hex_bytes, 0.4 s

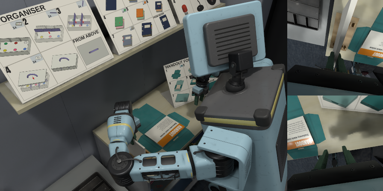R 279 927 1051, -4 100 -4, 70 6 71, 45. L -111 910 746, 13 98 -13, 71 0 70, 9. Base. Camera 1063, -4 63 77, 100 6 0

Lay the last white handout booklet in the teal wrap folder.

80080080080080080097278D81A5767F28267CAFEC800800800
